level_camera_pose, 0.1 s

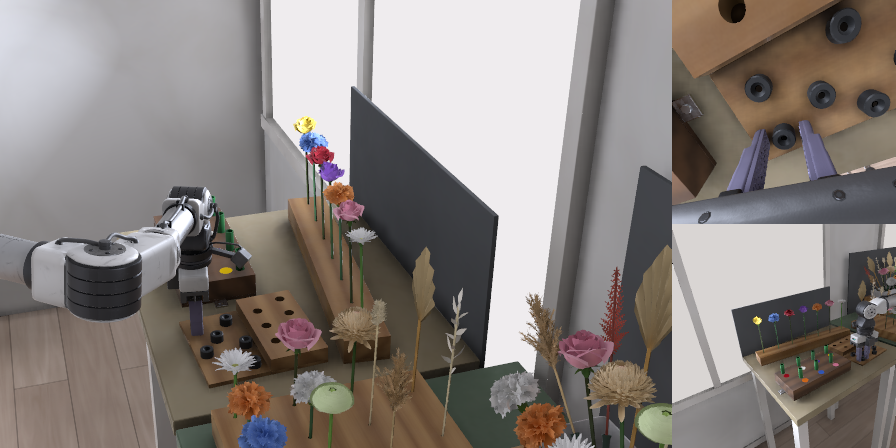R -233 905 1414, 0 100 0, 15 0 -99, 32. Camera 927, 0 45 89, 100 -1 0
R442726604500600500515500401032

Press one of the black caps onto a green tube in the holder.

R442726604500600500516500401000
